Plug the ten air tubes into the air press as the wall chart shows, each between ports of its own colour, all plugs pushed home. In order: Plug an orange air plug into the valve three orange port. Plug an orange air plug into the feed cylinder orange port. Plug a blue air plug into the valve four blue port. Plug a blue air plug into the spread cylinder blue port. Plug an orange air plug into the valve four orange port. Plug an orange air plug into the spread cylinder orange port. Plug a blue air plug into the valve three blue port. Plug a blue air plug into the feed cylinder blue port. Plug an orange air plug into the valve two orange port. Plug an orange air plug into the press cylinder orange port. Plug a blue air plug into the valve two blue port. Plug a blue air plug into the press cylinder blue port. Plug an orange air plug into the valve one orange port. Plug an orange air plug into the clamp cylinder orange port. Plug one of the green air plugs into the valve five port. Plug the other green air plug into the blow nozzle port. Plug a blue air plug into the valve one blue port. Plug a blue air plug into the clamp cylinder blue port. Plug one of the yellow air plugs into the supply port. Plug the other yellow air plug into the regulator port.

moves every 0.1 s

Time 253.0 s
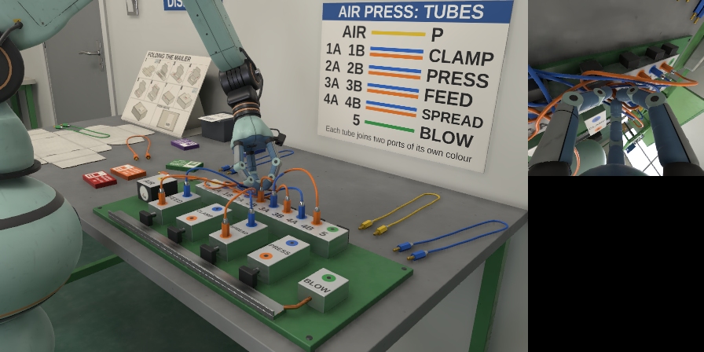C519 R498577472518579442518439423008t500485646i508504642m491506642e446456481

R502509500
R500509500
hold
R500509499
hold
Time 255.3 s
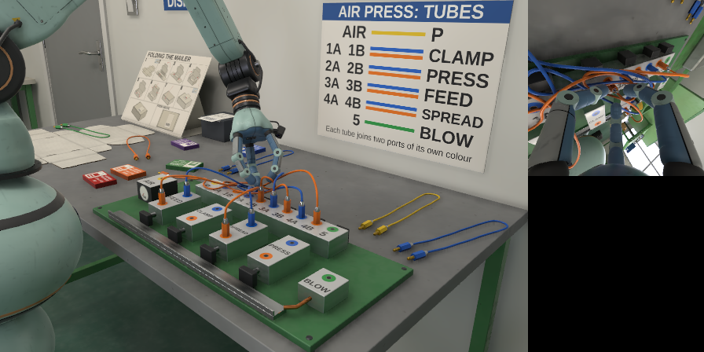C519 R497572474518580443518440422026t500479647i518510647m482511647e444453480

R498486508
R496480511
R495474513501500500500
R492468515504499504500
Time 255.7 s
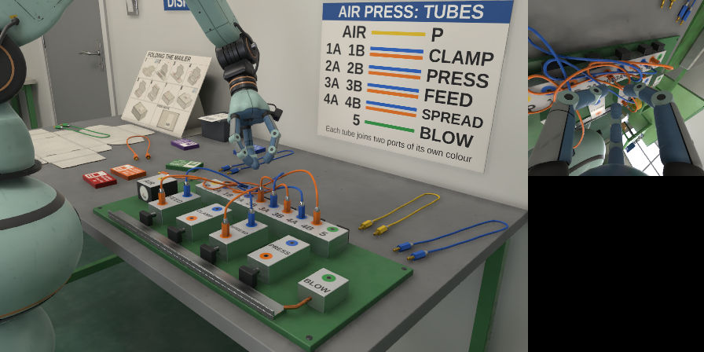C519 R495562479518581444519441421026t500479647i518510647m482511647e439448479

R488465517507498508500
R479474522510498510500
R471486528512497512500
R468493530512497512500
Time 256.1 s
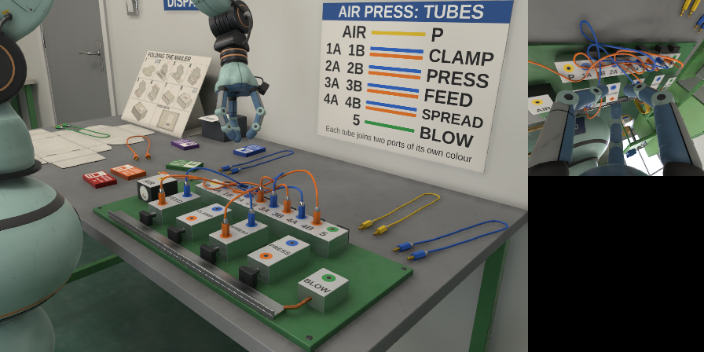C519 R485553490507591458531458415027t500479647i519510647m482511647e431440475

R469497529513497512500
R471498527513496512500
R472499526513496511500
R472500526514497511500
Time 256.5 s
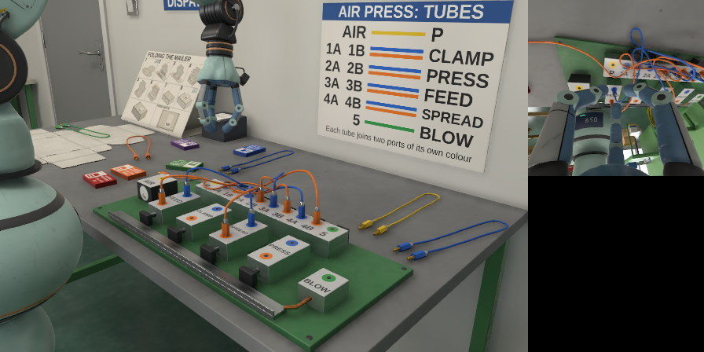C519 R471552503493597476541481411027t500479647i519510647m482511647e427436473

R473501526515496511500
R473501525515496511500
R473501525515496510500
R473501525515496509500
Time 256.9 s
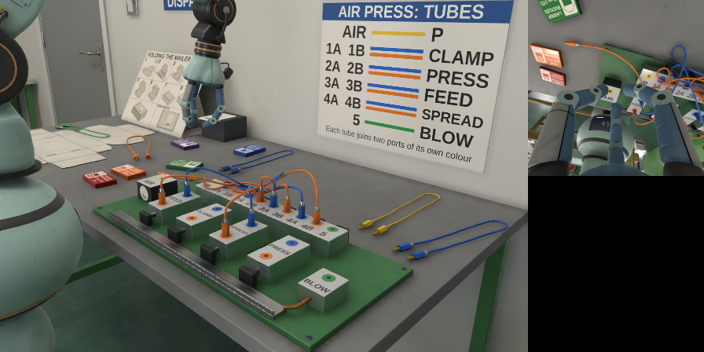C519 R459552515480598497548507413027t500479647i519510647m482511647e424434472

R473501524515496509500
R473503525516497509500
R473505525516497509500
R473508525516496508500
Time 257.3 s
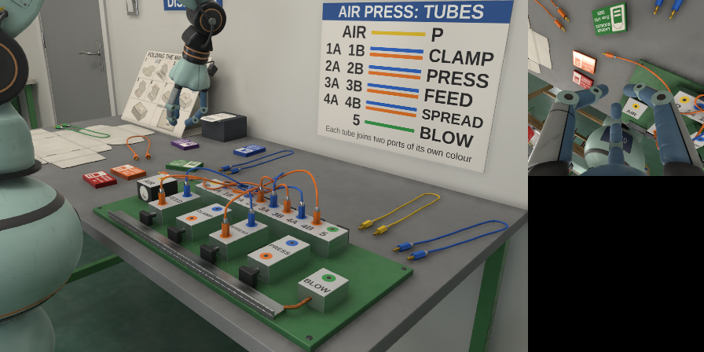C519 R447553527467593517550533420027t500479647i519510647m482511647e423434472

R475510523515497507500
R485508514510499504500
hold
R499501500
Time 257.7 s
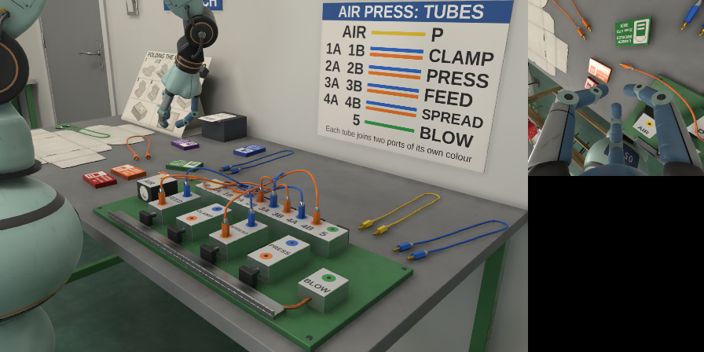C519 R441555532463589527550544426027t500479647i519510647m482511647e424435474

hold
hold
hold
R500512501502497502500
R500523502505495503500
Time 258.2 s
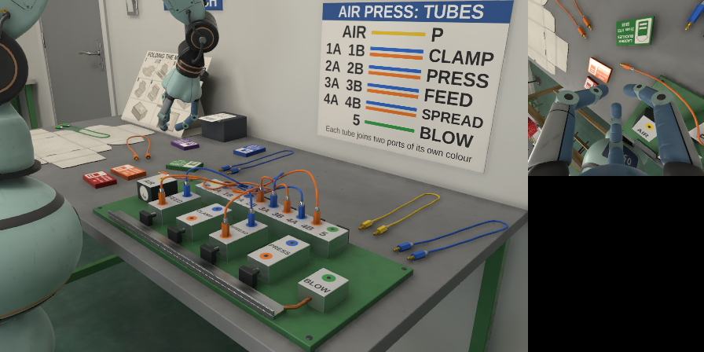C519 R441559532460587528551547428027t500479647i519510647m482511647e425437475

R500528504508493504500
R500526503511491505500
R500526503512490506500
R500525503513491506500
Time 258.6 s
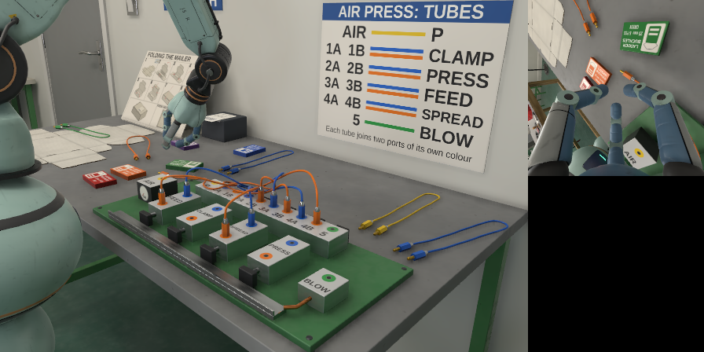C519 R440570534449578535556562445027t500479647i519510647m482511647e436447481

R500527503513491505500
R500528503512492504500
R499528503508495503500
R500524503
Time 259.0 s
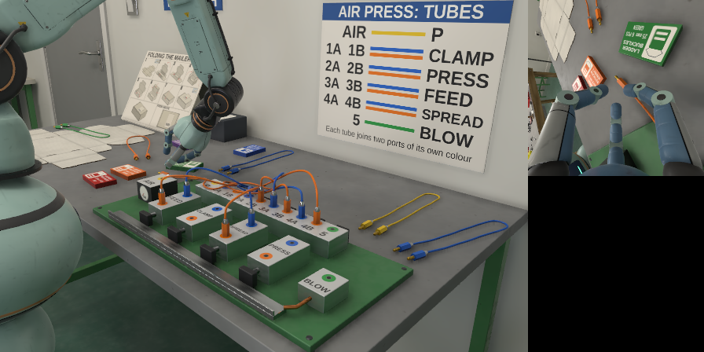C519 R440582536441570541557572460027t500479647i519510647m482511647e446460486

R500514501501500500500
hold
hold
hold
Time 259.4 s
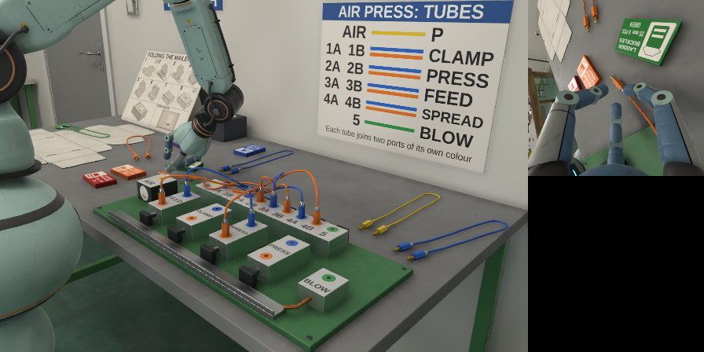C519 R440584536441570541557572460027t500479647i519510647m482511647e447463487

R494505505500501500500
R489509508500502501500
R489512507
R493512505500501500500
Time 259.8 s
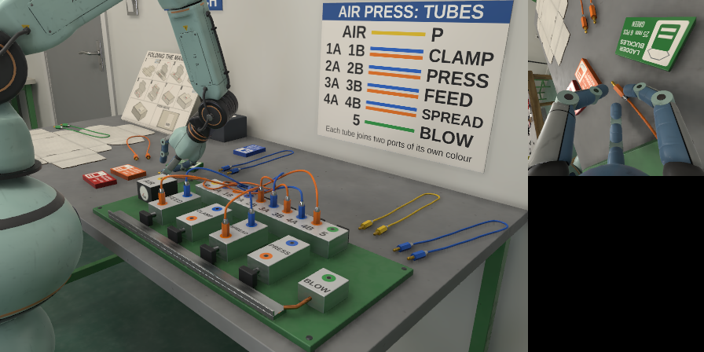C519 R436589539441569542556572459027t500479647i519510647m482511647e447465490

R497511503
R498510501
R498508501
R498507500
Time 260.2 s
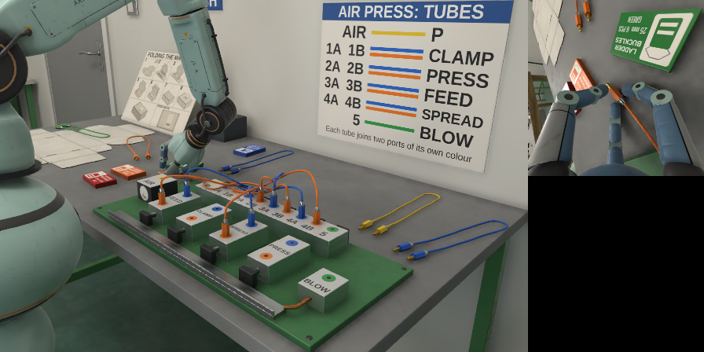C519 R436592539442569543556572459024t500479647i518507646m482508646e447468492

Ri500503501
R498504501i500505502m499505502
Ri501506502m498506502
Ri501507502m498507502
R498504501t500504500i491499501m509499501
Ri486496495m514496495
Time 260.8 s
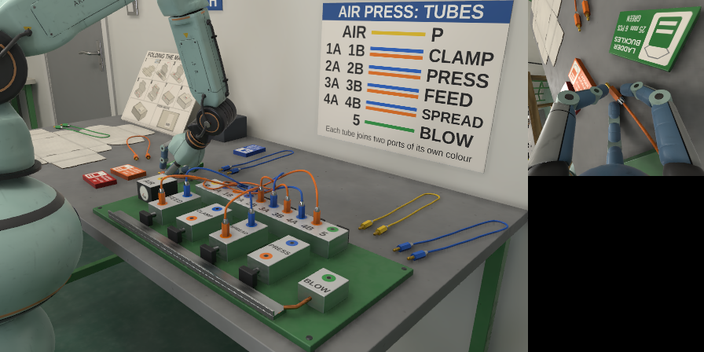C519 R436592539442569543556572459019t500480647i516505646m485505646e448468492

hold
Ri493500497m506500497
Ri495503499m504503499
Ri496504500m504504500
Rm503504500
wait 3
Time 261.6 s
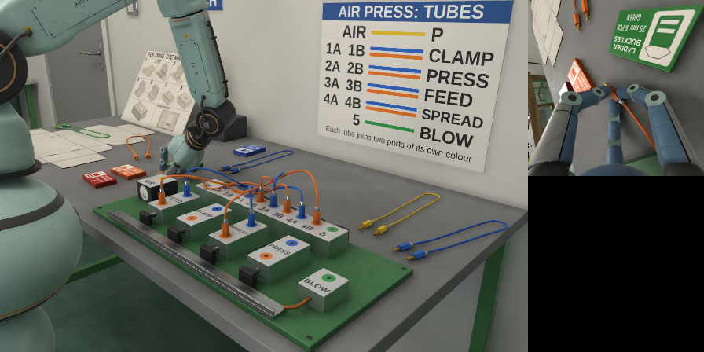C519 R435593540442569543556572459013t500483647i512503645m488503644e448469492

R499495500
R499488500
R500481500i494500498m505500498
R500479500i492498497m508497497
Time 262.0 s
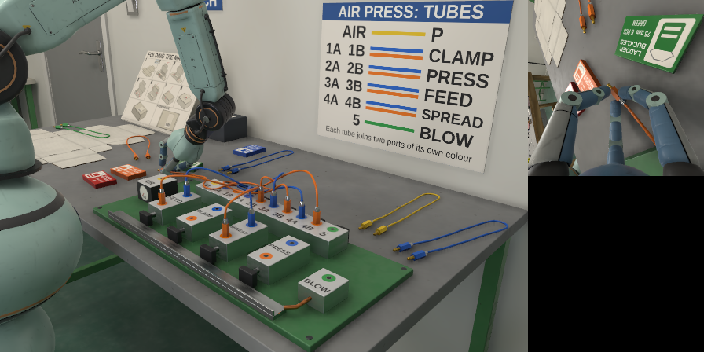C519 R435588540442569543556572459014t500483647i512506645m487507645e446465491

R500486500i491497497m509496497
Ri490497496m510496496
Ri490497496m511497496
Ri489498496
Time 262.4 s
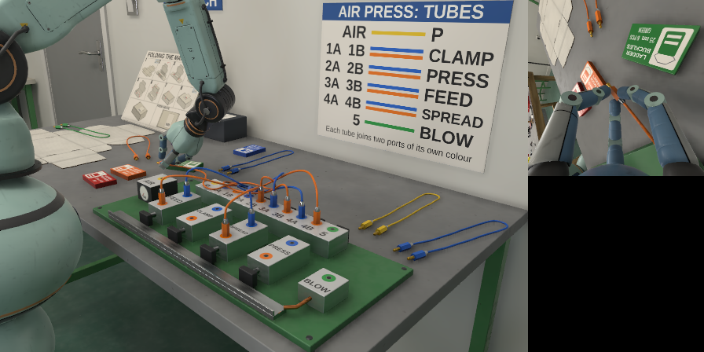C519 R435584540442569543556572459012t500483647i511504646m488505645e445462489

R500500500i490496496m511496496
Ri485493491m515493491
hold
Ri485496491m514496491
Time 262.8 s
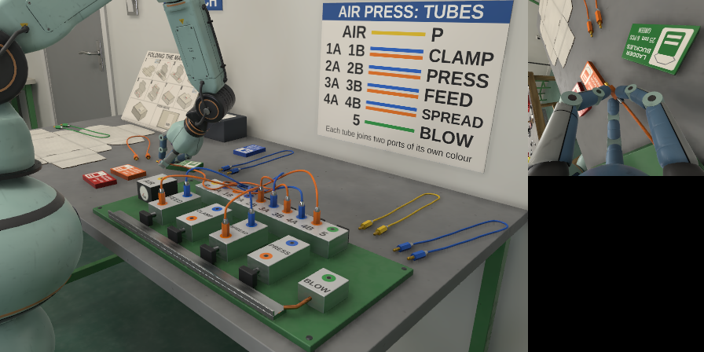C519 R435584540442569543556572459010t500483647i511500645m489501645e445462490

Ri486499493m513499493
Rm513500494
Ri487500494
hold
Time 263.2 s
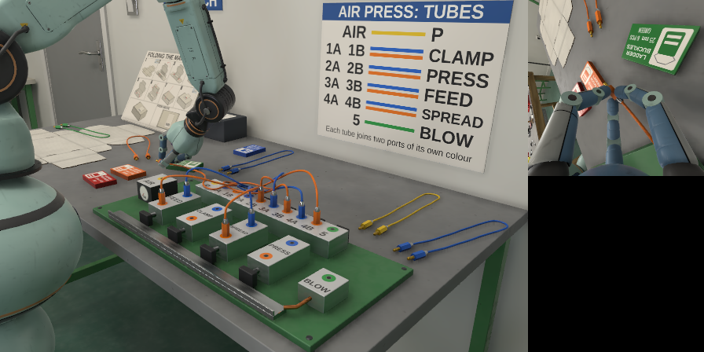C519 R435584540442569543556572459010t500483647i510500645m489501644e445462490

hold
hold
R500488500501500499500
R500474500502499497500
R500463500505497494500
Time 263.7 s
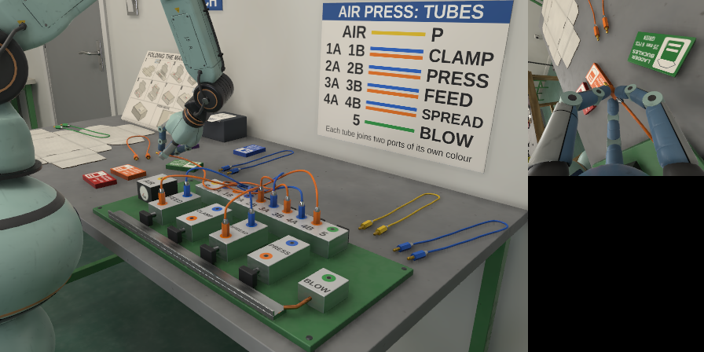C519 R435577540444570544559571461010t500483647i511500645m489501644e442457487

R500457499507495491500
R504455492508494489500
R507457483509493488500
R513467473509493487500
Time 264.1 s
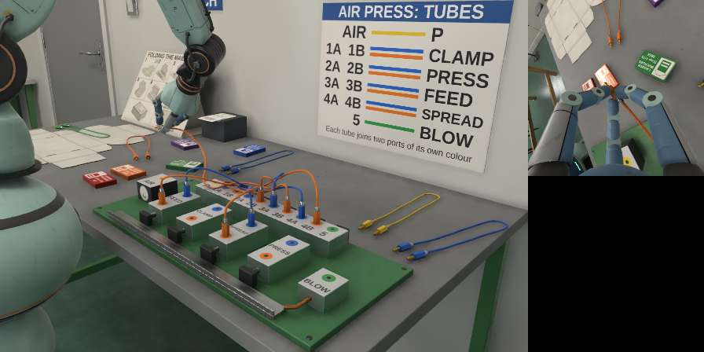C519 R438558534453573549574563476010t500483647i511500645m489501644e432441476

R517478465508493486500
R519487461508492486500
R519492461507492486500
R519496461507492486500
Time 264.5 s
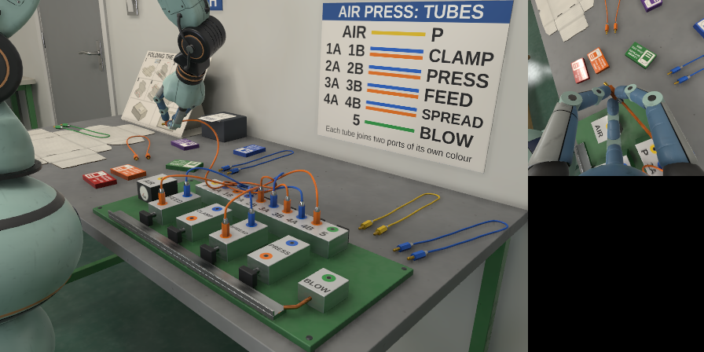C519 R446552517464576553588547492010t500483647i511500645m489501644e427432464

R518498462506492486500
R519499462505492485500
R518500463505492485500
R517501463505492485500
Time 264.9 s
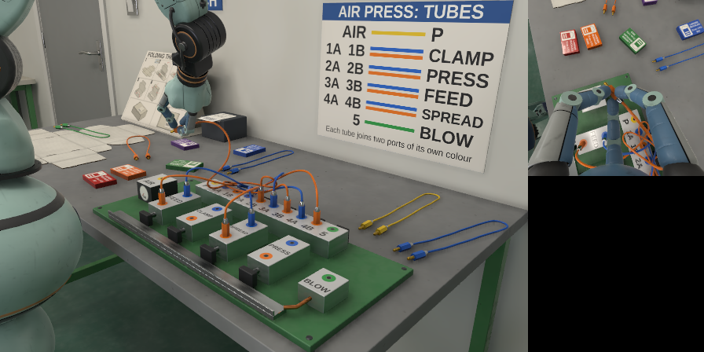C519 R455552501475578557596526507010t500483647i511500645m489501644e426429455

R518501464504492485500
R518500464504492485500
R518500464503492484500
R518501464503492484500
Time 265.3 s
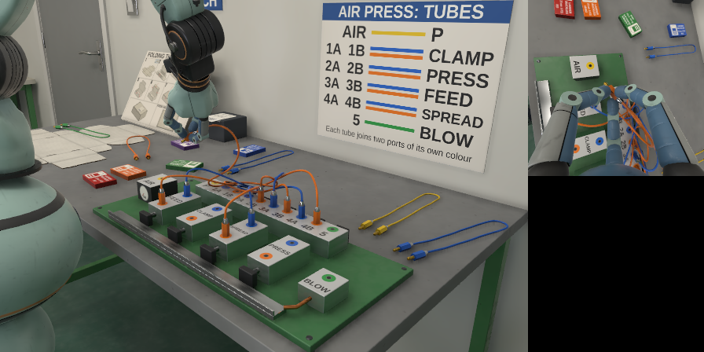C519 R463552485487579560598502519010t500483647i511500645m489501644e427428448

R517501465502492484500
R518501465502492484500
R518501464501492484500
R518501464501492484500
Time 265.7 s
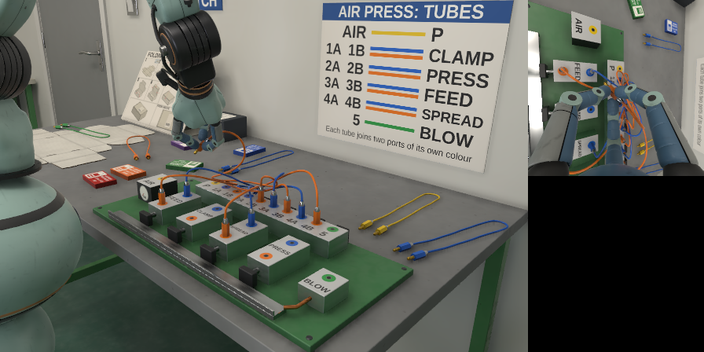C519 R471552469499579561592477531010t500483647i511500645m489501644e429428441

R518500464501492484500
R518500463500492484500
R518501463499492484500
R518501462499493484500
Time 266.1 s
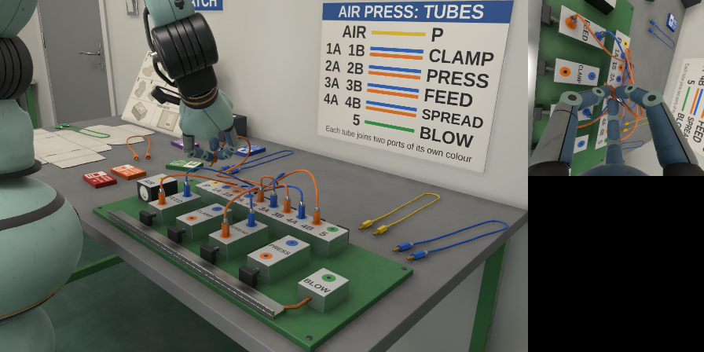C519 R479552452510577563580456541010t500483647i511500645m489501644e432429433

R519500461499493484500
R520501461498493484500
R521502460497493484500
R521504458497493483500
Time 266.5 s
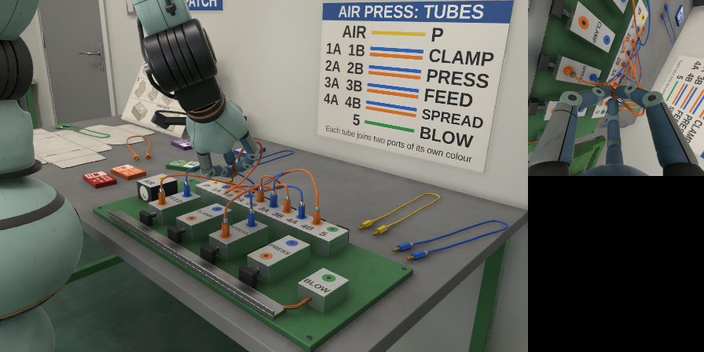C519 R489552434522575562561439551010t500483647i511500645m489501644e436432423

R521507457497493484500
R521513457497493484500
R519518460497494485500
R515525470497496489500
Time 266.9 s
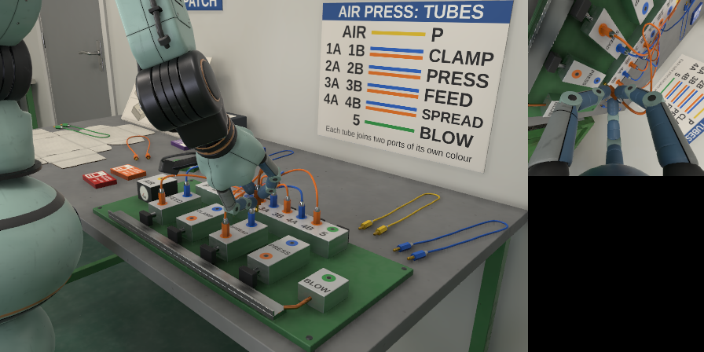C519 R498559416533571562540430559010t500483647i511500645m489501644e442440410

R509529482497498493500
R504528492498499496500
R501523498
R500513500
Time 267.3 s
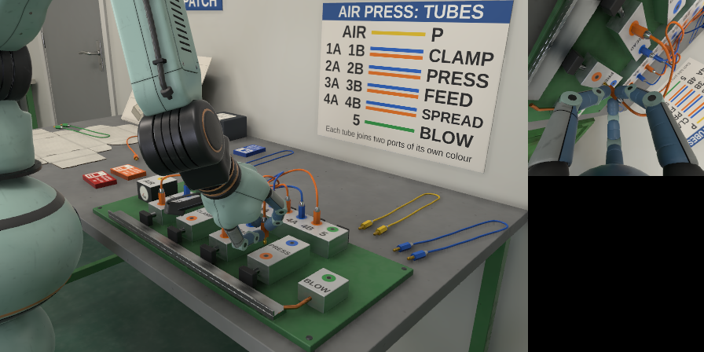C519 R499570413535570562536429561010t500483647i511500645m489501644e449448403

R500504500
hold
hold
R500503499501501499500
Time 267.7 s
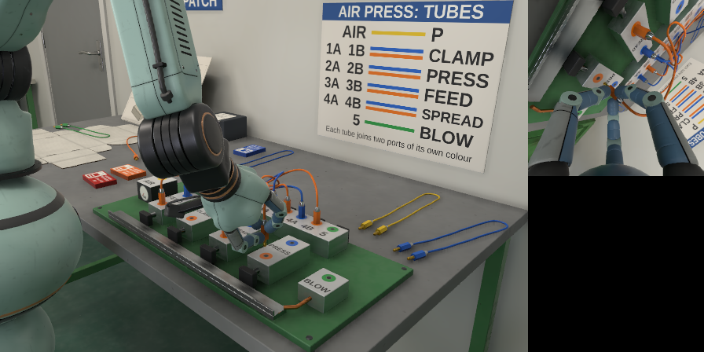C519 R500570413536570561536429561010t500483647i511500645m489501644e450449402

R500507497503501498500
R500507498
R501506499
R500505500
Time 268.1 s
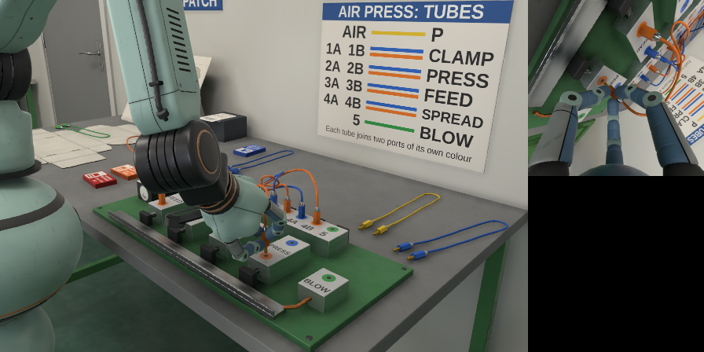C519 R500573412537568563535427558010t500483647i511500645m489501644e451452400

R500505501
R500504500
R500504500
R500503500496500502500
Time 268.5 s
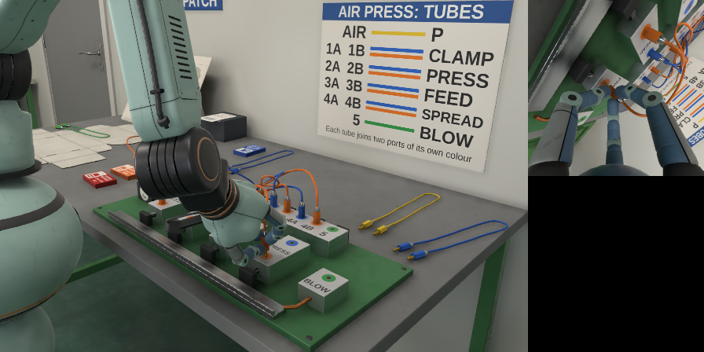C519 R500575412537569562535428559009t500483647i510501644m490502644e452453399

R500503500492500504500
R500505500494500504500m512497494
R500507499m512496493
R500506499
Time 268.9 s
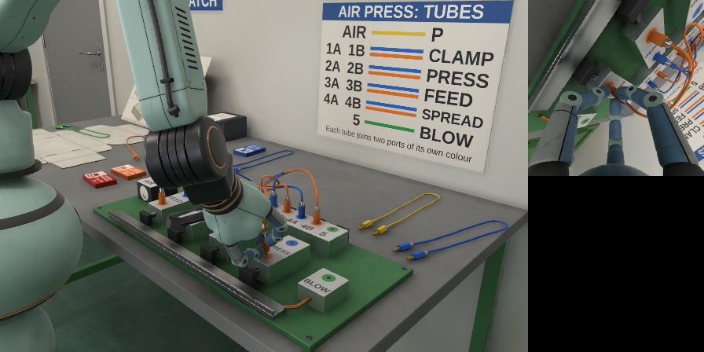C519 R499577412534574558538433564010t500483647i510502645m490504645e452452402

Rm512494493
hold
hold
R500501500i494498497m506497497
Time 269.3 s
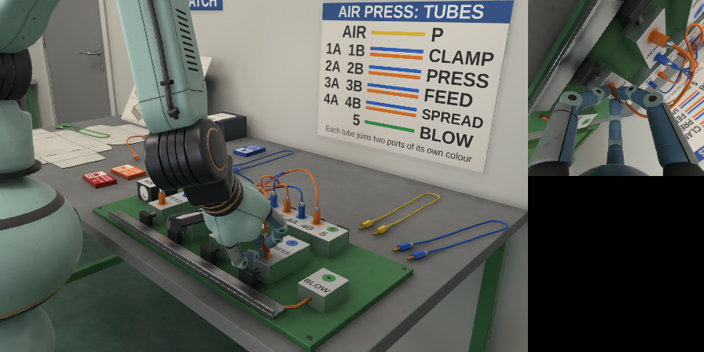C519 R499577412534574558538433564010t500483647i510503645m490504645e452452402

R500499500i499500500m501500500
Rt500498500i502501500m498501500
R500498500t500496500i504503500m497503500
R500496501498499501500t500497500i503503500m497503500
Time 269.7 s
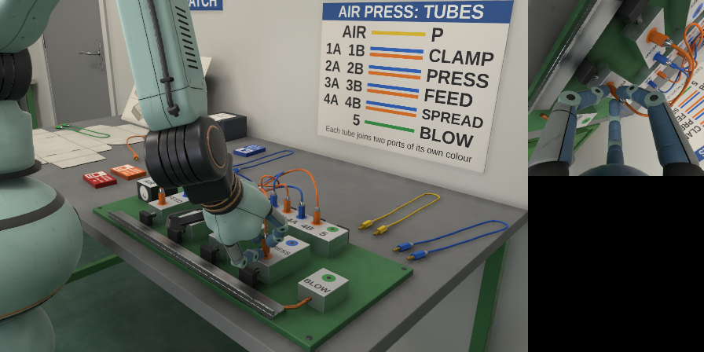C519 R499576412534575557538434564015t500480647i512503645m488505645e452452402

R501495501496499502500
R501494501495500503500
R501494501495501503500i503503501m498502501
Rt500501500i503504501m497503501
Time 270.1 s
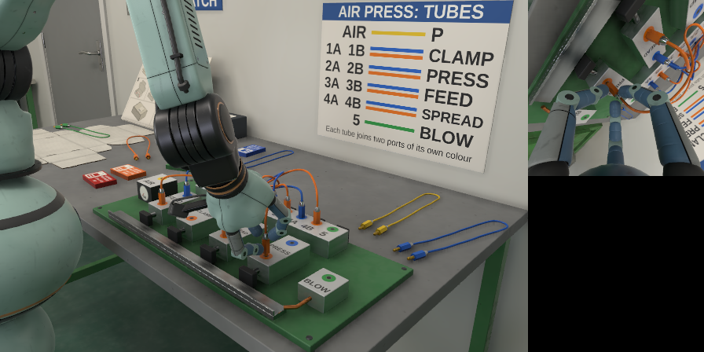C519 R500574412531580552541440568019t500479647i514506645m486507645e450448406

Ri503504501
Ri502503501m498502501
hold
Rt500504500i493496501m507496501
Ri485492492m515492492
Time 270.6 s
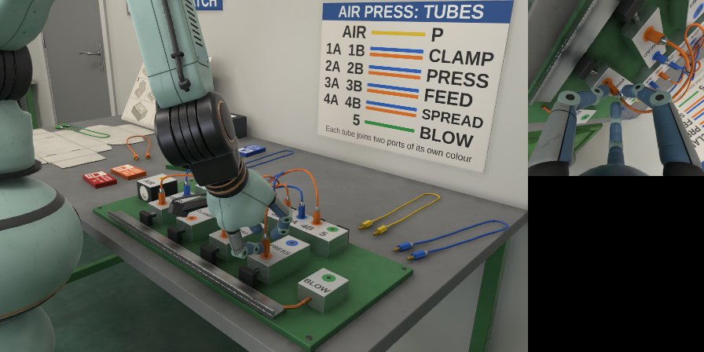C519 R500574412531580552541440568021t500481647i516509647m484509647e450448407

Ri485492492m515492492
Ri485492491m515492491
Ri485494490m515493490
Rm515495490
